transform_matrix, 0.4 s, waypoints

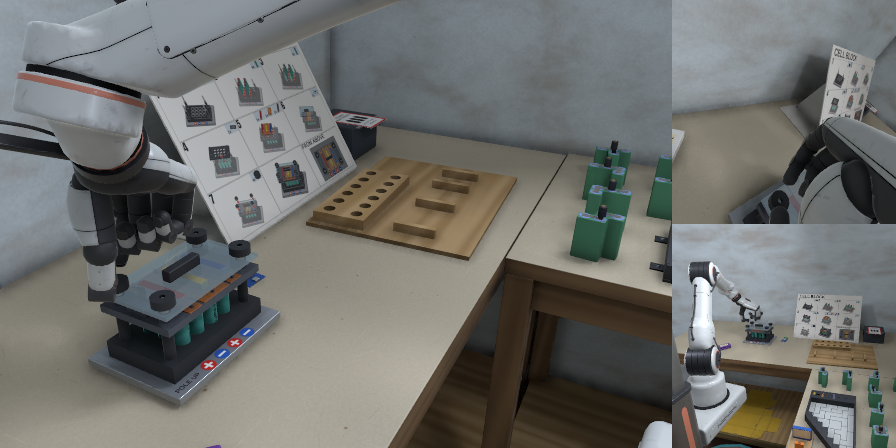R 705 142 114, 11 4 -99, 60 -80 4, 16, tips 24 40 155, 24 93 157, 9 62 105, -14 57 94, -30 55 84. Base. Camera 173 497 469, 51 -74 -44, -83 -56 0
matrix: 0.789 0.604 0.114 0.705 0.603 -0.796 0.043 0.142 0.117 0.035 -0.993 0.114; gripper: 0.016; thumb: 0.024 0.040 0.155; index: 0.024 0.093 0.157; middle: 0.009 0.062 0.105; ring: -0.014 0.057 0.094; little: -0.030 0.055 0.084
base: 0.000 0.000 0.000

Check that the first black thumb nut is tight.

matrix: 0.791 0.602 0.112 0.705 0.602 -0.798 0.039 0.142 0.113 0.037 -0.993 0.098; thumb: 0.023 0.040 0.155; index: 0.024 0.093 0.156; middle: 0.009 0.062 0.106; ring: -0.014 0.057 0.093; little: -0.030 0.056 0.084
